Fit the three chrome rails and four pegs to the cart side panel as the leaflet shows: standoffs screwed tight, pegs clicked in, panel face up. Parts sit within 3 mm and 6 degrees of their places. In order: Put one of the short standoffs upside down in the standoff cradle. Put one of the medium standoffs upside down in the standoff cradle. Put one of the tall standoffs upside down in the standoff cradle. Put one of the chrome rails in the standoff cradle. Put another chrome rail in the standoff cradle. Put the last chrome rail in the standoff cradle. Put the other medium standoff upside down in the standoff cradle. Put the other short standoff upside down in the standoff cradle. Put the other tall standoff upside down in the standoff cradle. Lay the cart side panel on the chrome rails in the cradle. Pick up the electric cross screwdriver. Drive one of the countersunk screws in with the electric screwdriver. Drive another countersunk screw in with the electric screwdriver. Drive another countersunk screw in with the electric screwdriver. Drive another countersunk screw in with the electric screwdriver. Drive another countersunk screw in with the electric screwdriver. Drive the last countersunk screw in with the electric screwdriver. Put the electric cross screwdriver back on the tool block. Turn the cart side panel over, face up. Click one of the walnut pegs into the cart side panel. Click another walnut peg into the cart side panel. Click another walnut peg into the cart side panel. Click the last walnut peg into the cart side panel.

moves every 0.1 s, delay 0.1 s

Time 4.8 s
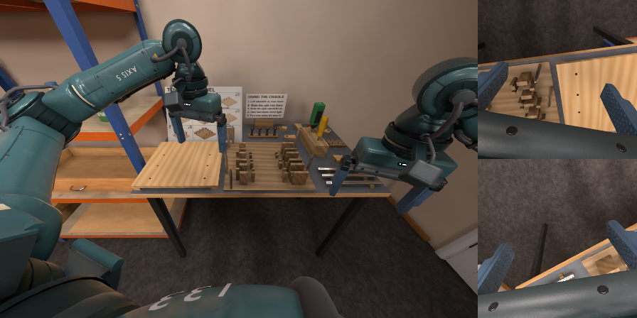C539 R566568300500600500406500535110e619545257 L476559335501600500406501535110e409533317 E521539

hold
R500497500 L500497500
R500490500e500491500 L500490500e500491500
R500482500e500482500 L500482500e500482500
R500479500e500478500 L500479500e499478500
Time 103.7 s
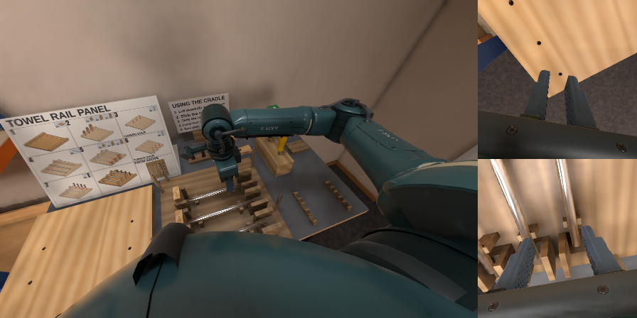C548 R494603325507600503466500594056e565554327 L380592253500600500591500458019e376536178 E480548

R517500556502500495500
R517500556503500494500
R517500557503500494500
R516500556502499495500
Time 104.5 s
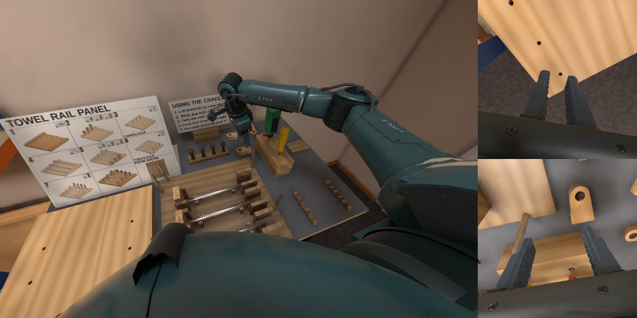C548 R508604373521597507466500594056e559549329 L380592253500600500591500458019e376536178 E480548

R504528519502500497500
R501530507
R499525501
R499515500
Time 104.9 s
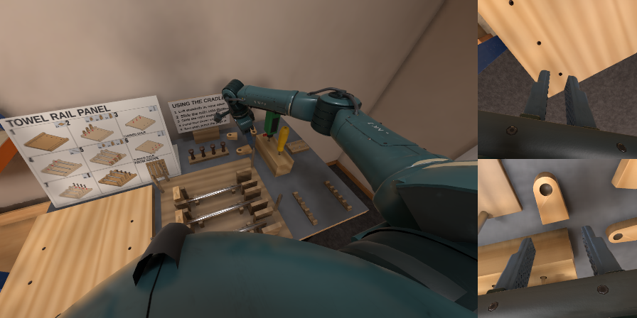C548 R511615380525597509466500594056e555553329 L380592253500600500591500458019e376536178 E480548

hold
hold
hold
R501508499500499500500
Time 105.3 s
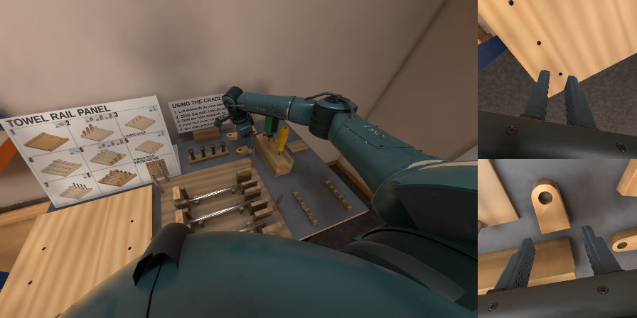C548 R510617380525596509466500594056e554554328 L380592253500600500591500458019e376536178 E480548

R501517498
R502521498499499500500
R501519498
R500517499
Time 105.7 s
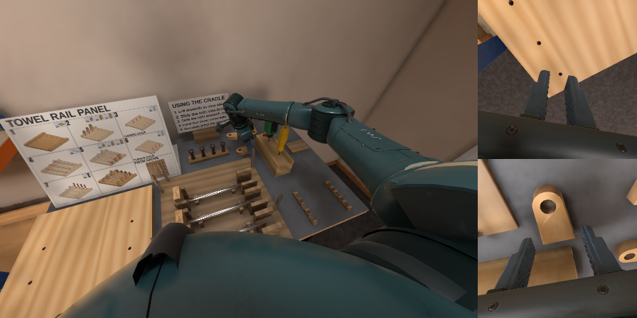C548 R511625380524597509465501593056e554557328 L380592253500600500591500458019e376536178 E480548

R500515500
R500510500
hold
hold
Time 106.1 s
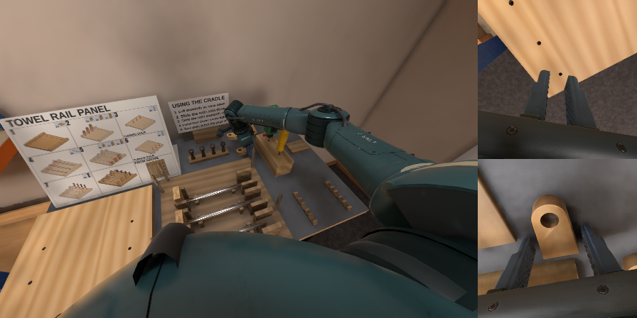C548 R511629380524597509464501593056e553559327 L380592253500600500591500458019e376536178 E480548

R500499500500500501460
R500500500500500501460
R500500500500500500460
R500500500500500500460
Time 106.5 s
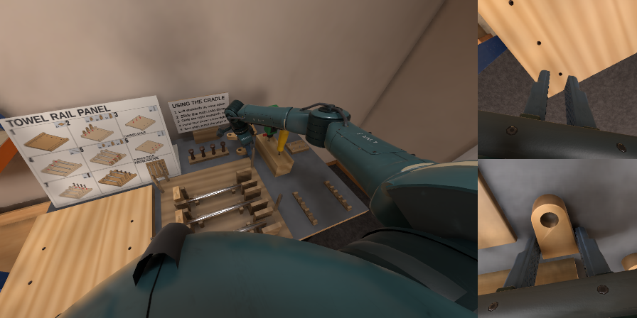C548 R511629380524597509465500593040e553559327 L380592253500600500591500458019e376536178 E480548

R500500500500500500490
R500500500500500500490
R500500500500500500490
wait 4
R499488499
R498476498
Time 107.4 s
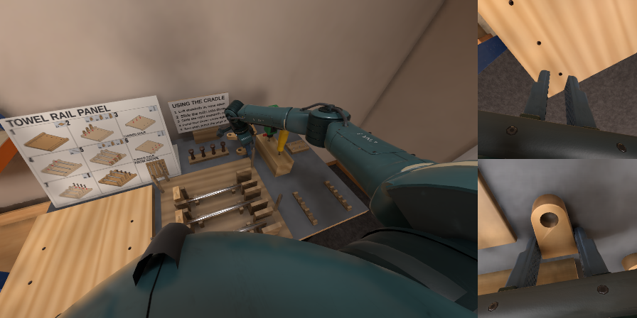C548 R511628379524597509464500593040e554558327 L380592253500600500591500458019e376536178 E480548

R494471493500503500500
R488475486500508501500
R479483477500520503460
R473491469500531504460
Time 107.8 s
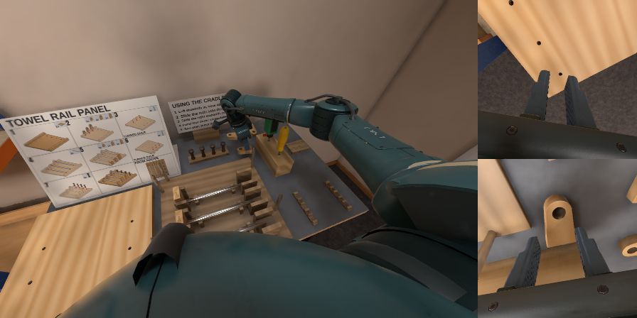C548 R506617374523597506478499598039e555554328 L380592253500600500591500458019e376536178 E480548

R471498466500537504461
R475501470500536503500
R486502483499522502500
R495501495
